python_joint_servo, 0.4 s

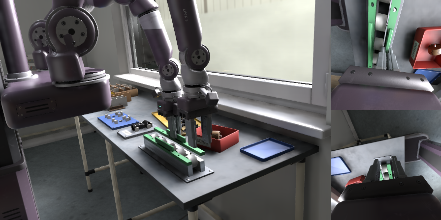R joints 14 13 57 101 1 10 -105, 327 -258 140, 0 0 -100, -100 0 0, 36. L joints -37 48 28 88 0 16 -53, 371 -45 87, 0 0 -100, 100 1 0, 7. Torso joints 775. Base. Camera -75 -867 434, 44 86 -27, 87 -47 -10
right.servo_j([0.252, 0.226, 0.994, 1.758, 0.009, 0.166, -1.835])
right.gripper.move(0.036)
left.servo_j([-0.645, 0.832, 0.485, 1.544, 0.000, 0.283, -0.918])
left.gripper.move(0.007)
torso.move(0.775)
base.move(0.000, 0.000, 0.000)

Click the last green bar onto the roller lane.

right.servo_j([0.247, 0.227, 0.994, 1.757, 0.008, 0.166, -1.830])
left.servo_j([-0.643, 0.830, 0.485, 1.546, 0.000, 0.282, -0.918])
left.gripper.move(0.000)
